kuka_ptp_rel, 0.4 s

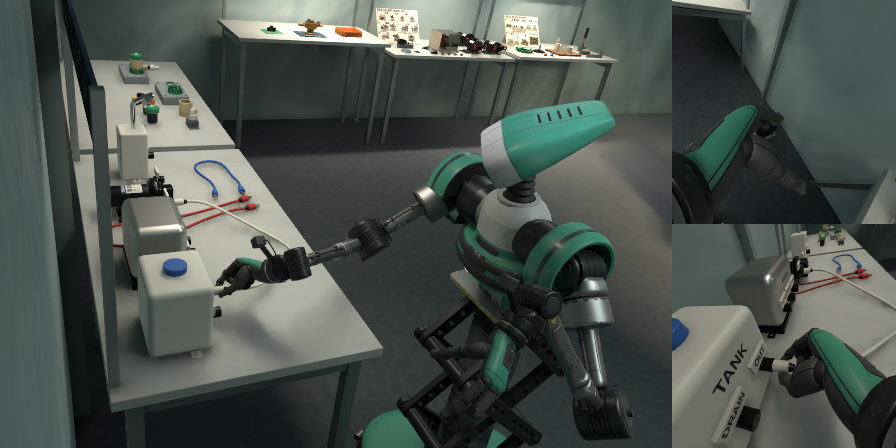R joints 61 7 -41 66 -17 -94 134, 712 -181 75, 71 -3 -70, -7 -100 -2, 2, tips 10 40 121, 14 69 126, 7 45 63, -10 44 56, -22 42 51. L joints 18 47 23 134 39 -101 105, 477 371 229, 68 -42 -61, -33 -91 26, 96, tips 15 12 123, 21 -106 124, 4 -106 125, -13 -107 122, -28 -104 102. Torso joints 235. Base. Camera 1038 951 918, -42 -78 -47, -90 41 13

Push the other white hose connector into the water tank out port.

R: PTP_REL {A1 -1.09, A2 1.00, A3 0.34, A4 2.66, A5 0.17, A6 -1.14, A7 -0.32}
R: GRIP(0.0)
L: PTP_REL {A1 -0.02, A2 0.00, A3 0.07, A4 0.18, A5 0.02, A6 -0.11, A7 0.06}
